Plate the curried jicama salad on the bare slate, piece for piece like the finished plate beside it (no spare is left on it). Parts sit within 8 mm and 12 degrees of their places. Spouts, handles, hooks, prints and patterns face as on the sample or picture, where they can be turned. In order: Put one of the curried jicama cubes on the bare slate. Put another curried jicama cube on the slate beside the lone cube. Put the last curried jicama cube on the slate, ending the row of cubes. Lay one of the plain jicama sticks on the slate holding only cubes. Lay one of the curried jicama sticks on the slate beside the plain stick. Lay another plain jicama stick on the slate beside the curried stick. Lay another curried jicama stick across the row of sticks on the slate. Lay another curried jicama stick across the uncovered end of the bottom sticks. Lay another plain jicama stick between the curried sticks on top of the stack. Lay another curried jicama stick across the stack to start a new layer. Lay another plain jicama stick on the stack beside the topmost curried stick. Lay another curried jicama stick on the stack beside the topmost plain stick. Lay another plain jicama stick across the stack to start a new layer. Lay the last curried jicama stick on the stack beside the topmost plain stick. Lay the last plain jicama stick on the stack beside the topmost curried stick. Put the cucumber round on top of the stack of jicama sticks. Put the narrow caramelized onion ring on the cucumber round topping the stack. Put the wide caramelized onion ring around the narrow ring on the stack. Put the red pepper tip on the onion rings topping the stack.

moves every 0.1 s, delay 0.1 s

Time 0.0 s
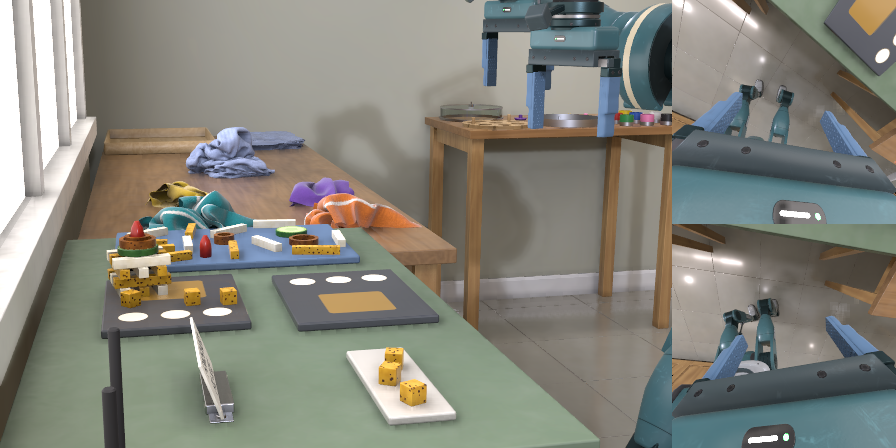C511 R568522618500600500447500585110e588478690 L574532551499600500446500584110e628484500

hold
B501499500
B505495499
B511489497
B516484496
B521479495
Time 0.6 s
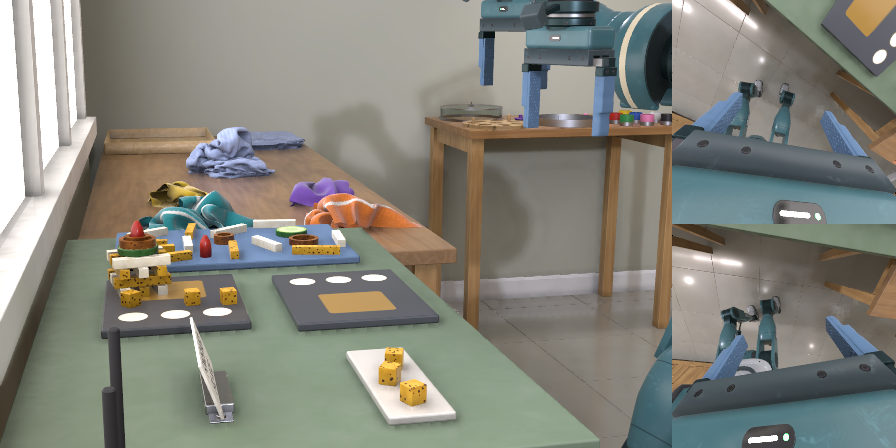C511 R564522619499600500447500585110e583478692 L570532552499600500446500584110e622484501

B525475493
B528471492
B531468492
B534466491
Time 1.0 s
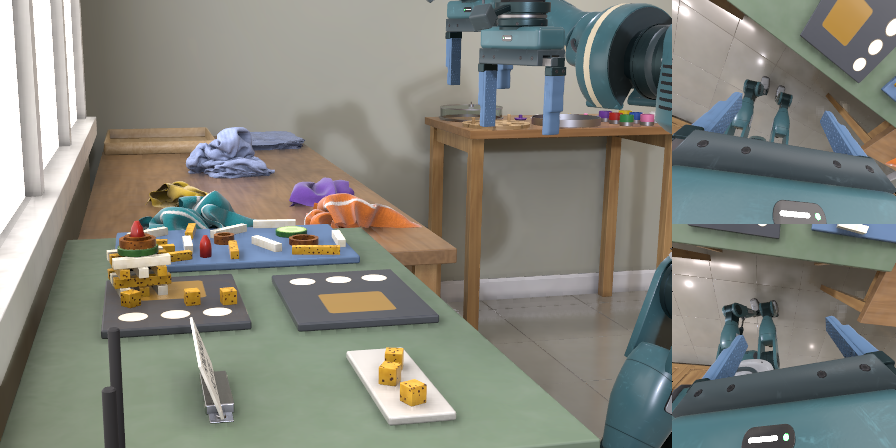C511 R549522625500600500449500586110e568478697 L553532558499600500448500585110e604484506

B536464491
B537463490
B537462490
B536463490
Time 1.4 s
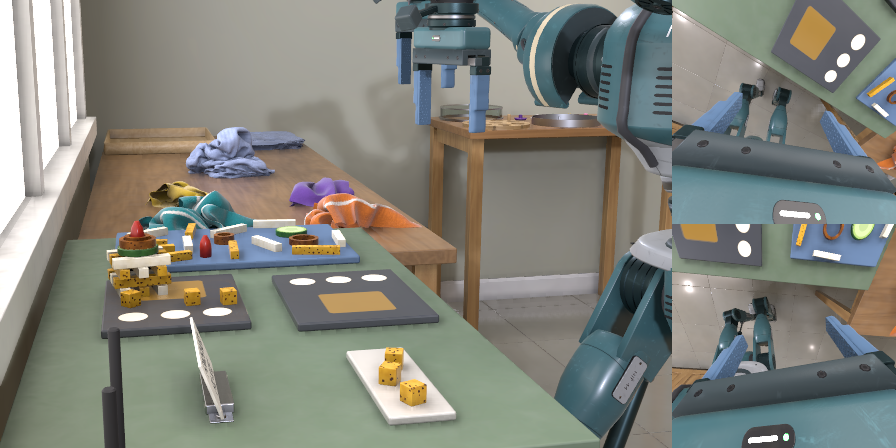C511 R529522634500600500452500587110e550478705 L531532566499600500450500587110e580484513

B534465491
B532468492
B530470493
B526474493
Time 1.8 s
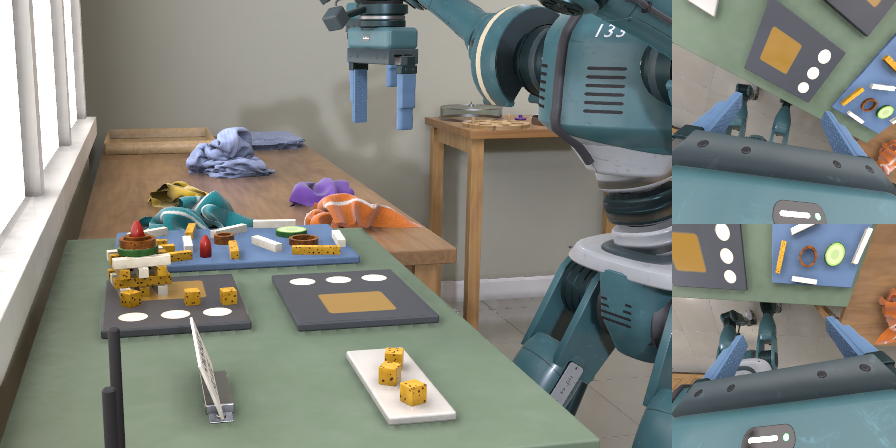C511 R510522642500600500454500589110e533478713 L510532575499600500453500588110e558484520

B522477494
B517482495
B512487497
B507493498
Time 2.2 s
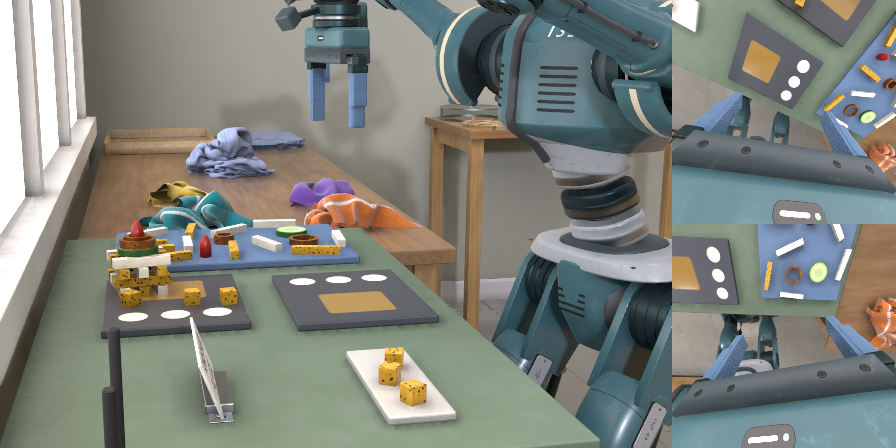C511 R498523648500600500455500590110e524478718 L497532580500600500454500589110e546484524

hold
hold
hold
hold
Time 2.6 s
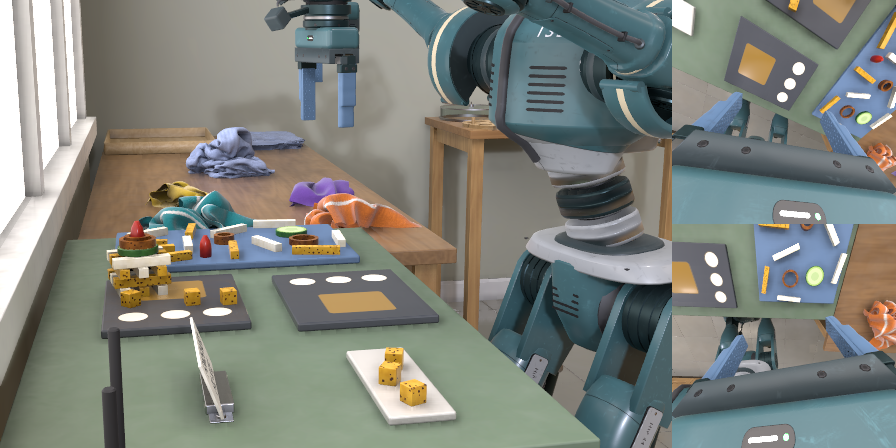C511 R497522648500600500456500590110e523478718 L496532581499600500454500589110e545484525

hold
L502504491500497500460
L505509480500493500460
L507515469500490500460
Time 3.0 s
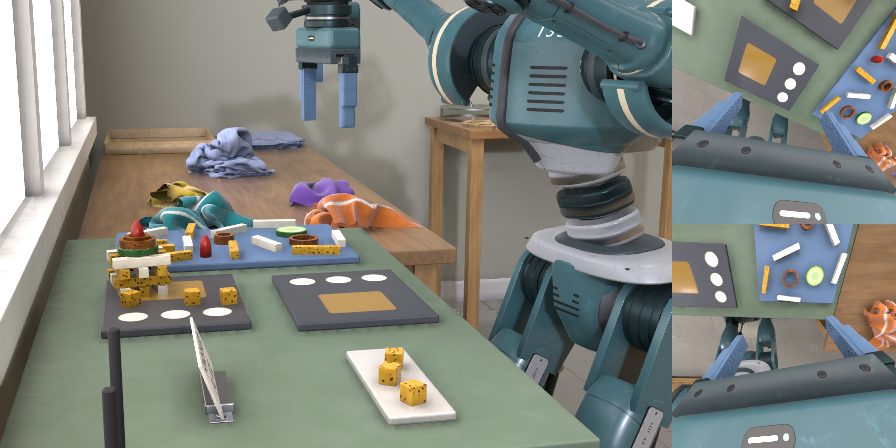C511 R497522648500600500456500590110e523478718 L496533579499600500452500588101e547485521

L509520461500488500460
L510524456500487500460
L511526454500487500460
L511526453500487499462
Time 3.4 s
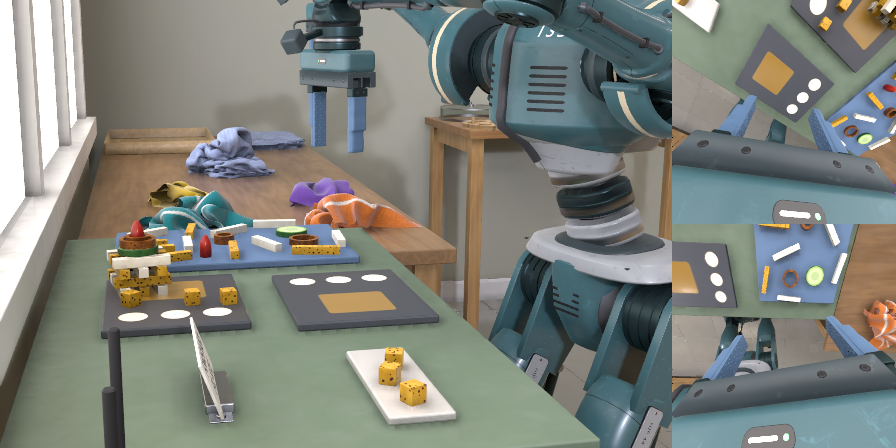C511 R497522648500600500456500590110e523478718 L500542561499600500437499578065e555490506

L511526454500487499500e525511471
L511526454500487500500
L511526454500487500500
L512526453500487500500
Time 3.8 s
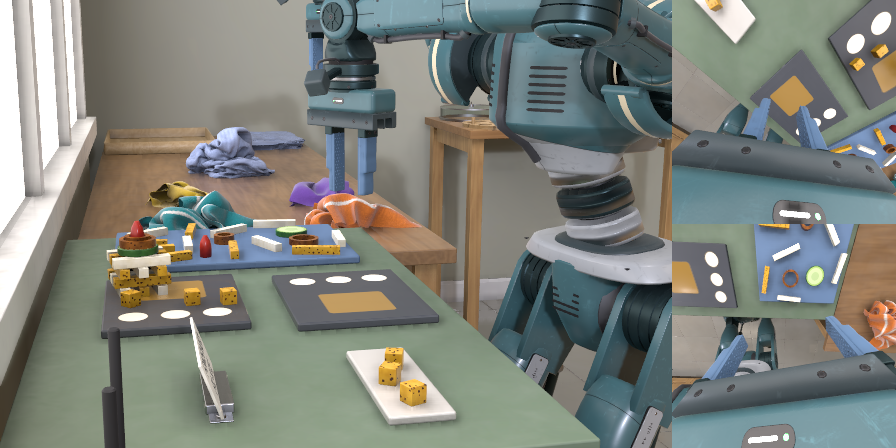C511 R497522648500600500456500590110e523478718 L505554541500600500423499564032e566495494

L511526453499487500500
L511526454499487499500
L510526454500487500500
L511527454500487500500e524511487
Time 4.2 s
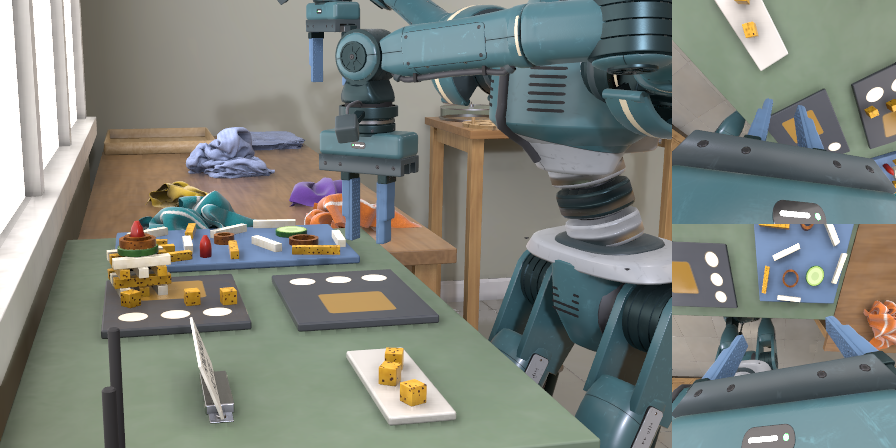C511 R497522648500600500456500590110e523478718 L510565521500600500412500547032e577502486

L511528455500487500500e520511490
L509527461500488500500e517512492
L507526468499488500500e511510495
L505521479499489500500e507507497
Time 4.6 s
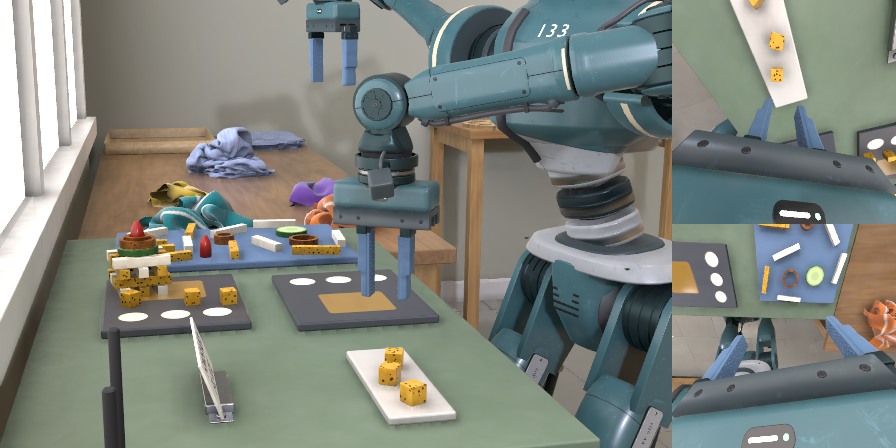C511 R497522648500600500456500590110e523478718 L514577503500600501405500530032e585507482

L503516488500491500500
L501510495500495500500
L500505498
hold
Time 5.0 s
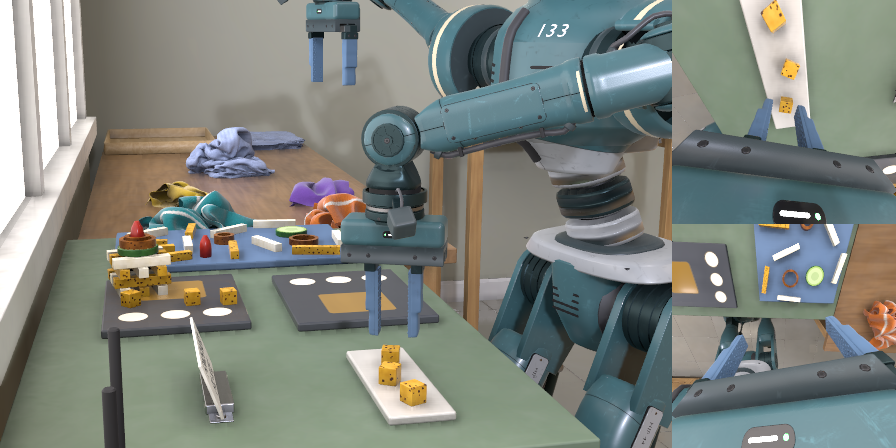C511 R497522648500600500456500590110e523478718 L515583498500600500402500519032e586509482

hold
hold
L494504517500496500500
L489508530500493500500
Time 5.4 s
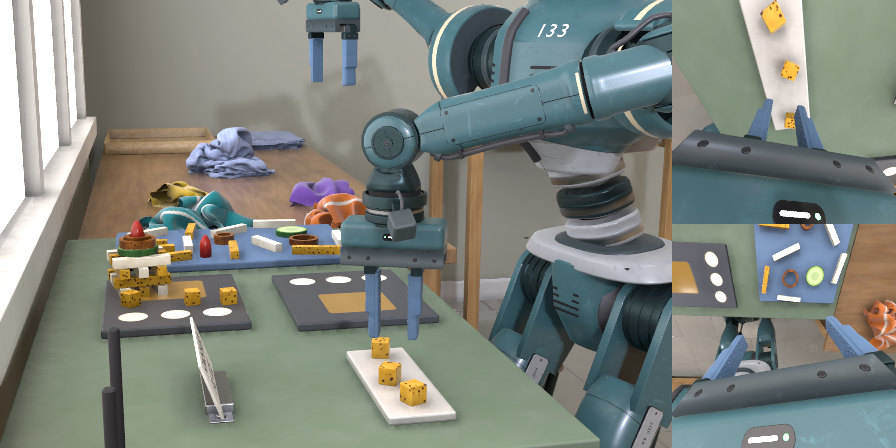C511 R497522648500600500456500590110e523478718 L514584501500600500401500517032e584509483

L491514523
L497517508
L501515501
L500509500
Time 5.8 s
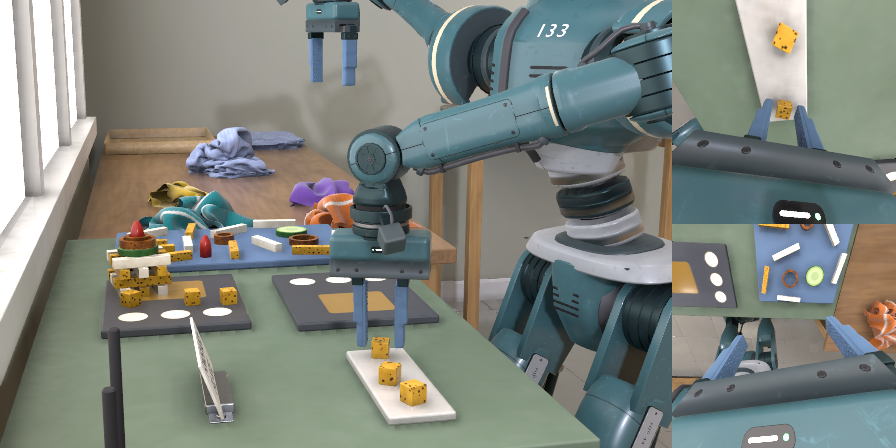C511 R497522648500600500456500590110e523478718 L512590507500600500401500513032e580512484

hold
L500501500
hold
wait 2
L500500500500499500497
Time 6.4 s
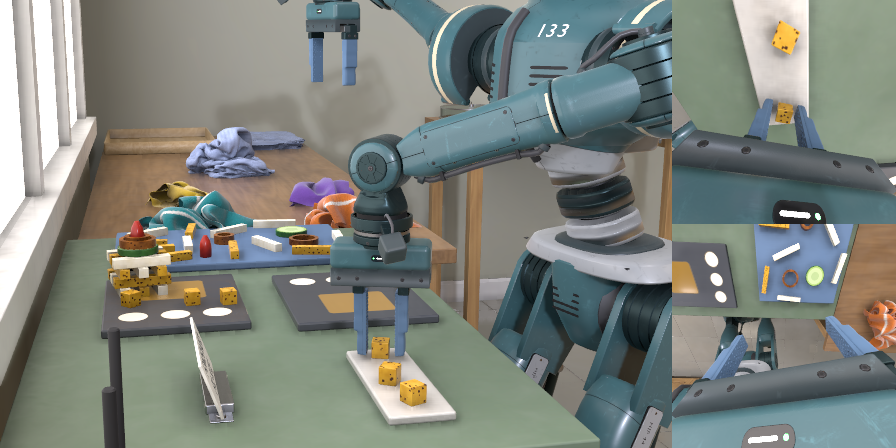C511 R497522648500600500456500590110e523478718 L512591507500600500401500513032e579512484

hold
L500500500500500500497
hold
L500500500500500500497
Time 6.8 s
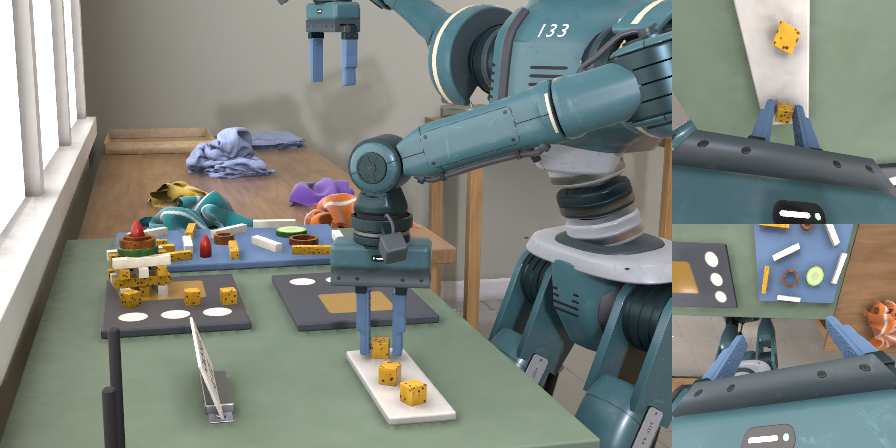C511 R497522648500600500456500590110e523478718 L512591507500600500401500513026e579512484

hold
L500500500500500500497
hold
L500498500500500500497
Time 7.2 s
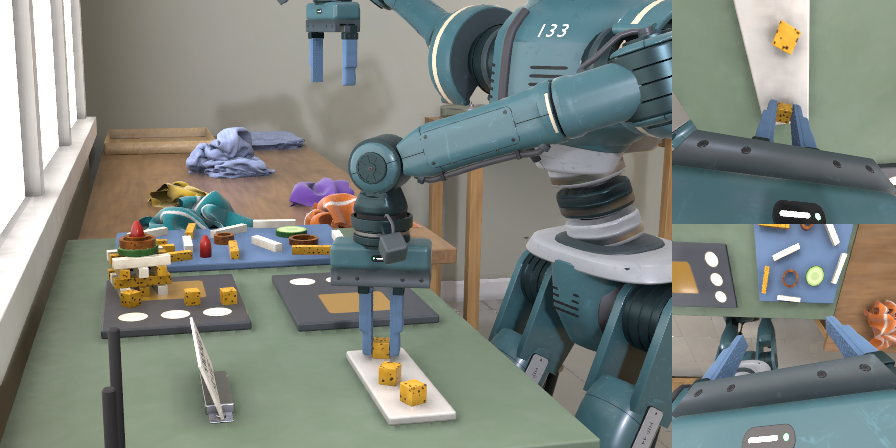C511 R497522648500600500456500590110e523478718 L512591507500600500401500513020e579512484

L500489500
L499480502
L495475514500498500500
L491476529500496500500
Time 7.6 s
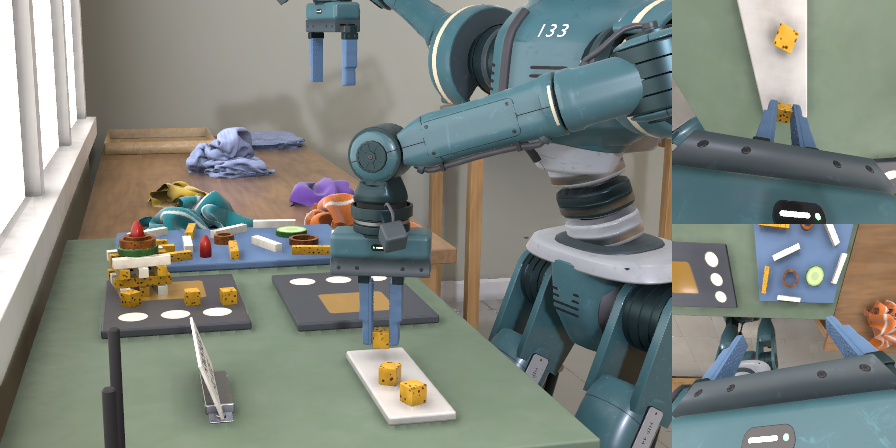C511 R497522648500600500456500590110e523478718 L512585508500600500401500512019e579509484

L487484541500495500500
L485493546500495500500e471493516
L485498549500495500500
L485500549500494500500
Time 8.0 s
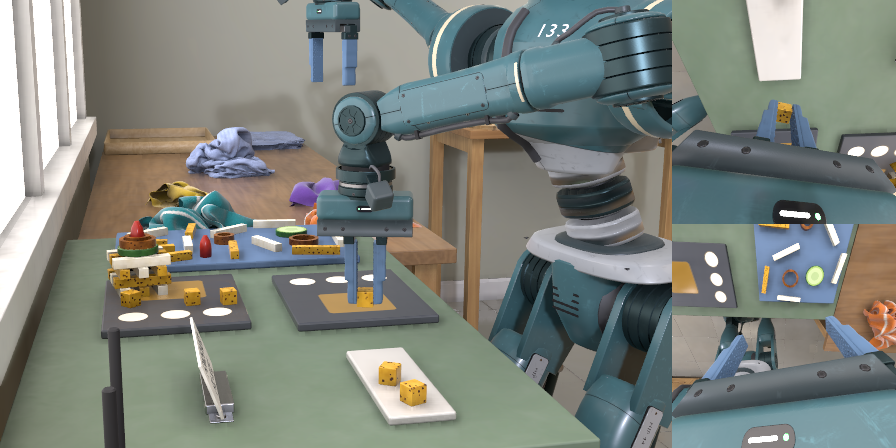C511 R497522648500600500456500590110e523478718 L506579525500600500400500505019e568506491

L485501549500494500500
L484501549500495500500
L484501549500495500500
L484501549500495500500
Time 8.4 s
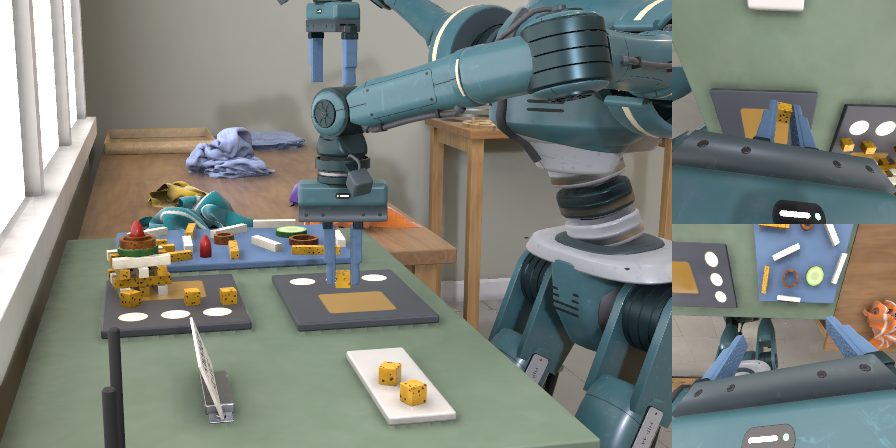C511 R497522648500600500456500590110e523478718 L499580547500600499400500497019e554508502

L484501549501495500500
L485501549501495500500e474500536
L485502549500495501500
L485503548500495501500
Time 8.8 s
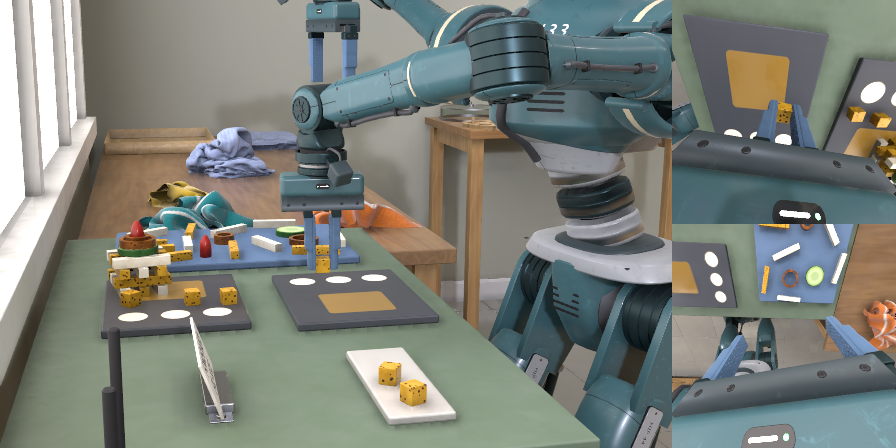C511 R497522648500600500456500590110e523478718 L493580568501600500401501489019e542508518

L486506544500495500500
L488509538500495500500
L491510526500496501500
L495510515500496501500
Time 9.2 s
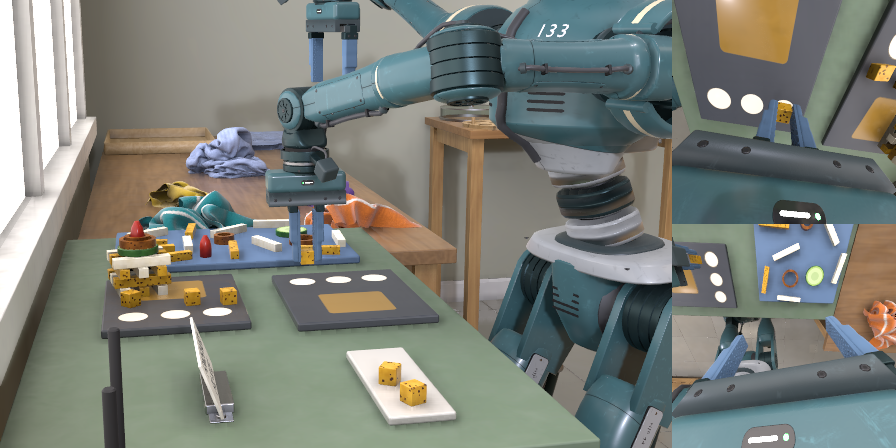C511 R497522648500600500456500590110e523478718 L487583586501600500402501482019e536512533

L498508506
L499505503
hold
hold
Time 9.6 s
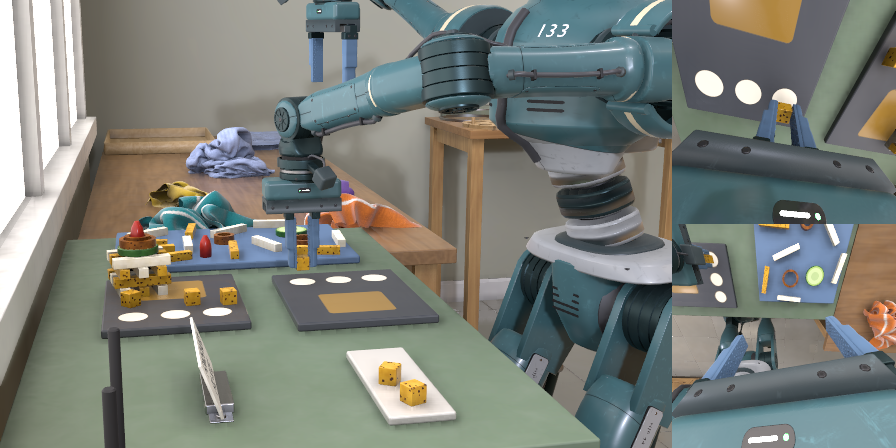C511 R497522648500600500456500590110e523478718 L486586589500600500402500479019e535513535

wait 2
L501502497
L501504495
L501507496
L500509499
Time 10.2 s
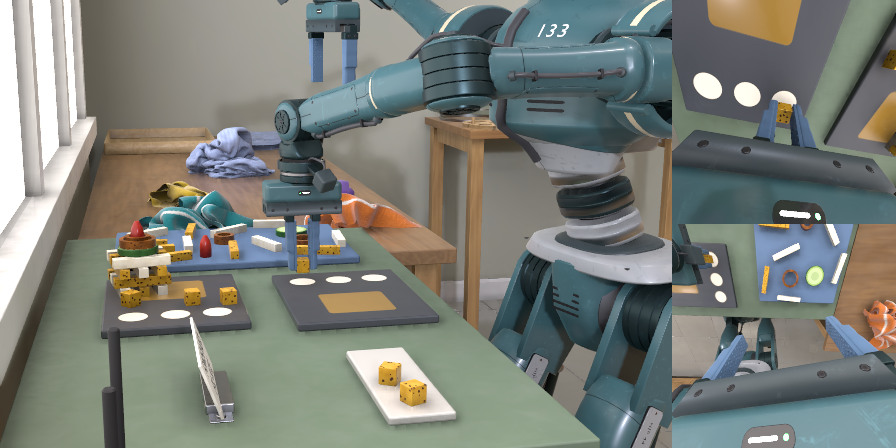C511 R497522648500600500456500590110e523478718 L486587587500600500402500479019e536514534

L500508500
L500505500
hold
hold
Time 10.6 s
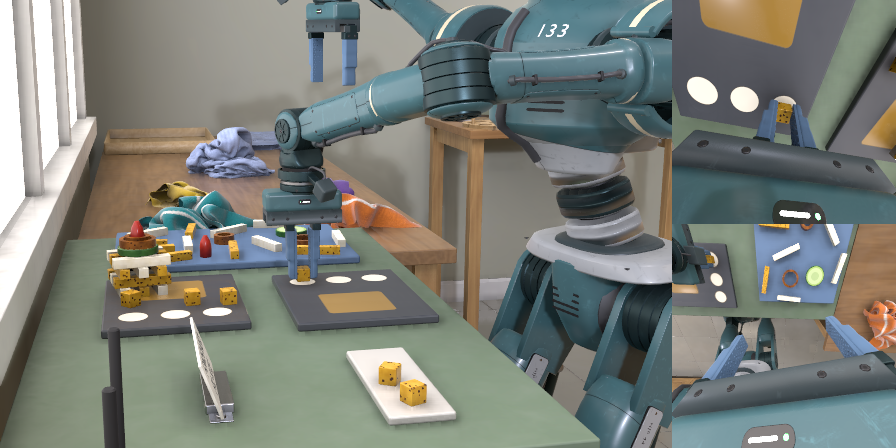C511 R497522648500600500456500590110e523478718 L486590587500600500402500479019e535516534

hold
L500500500500500500513
hold
hold
hold
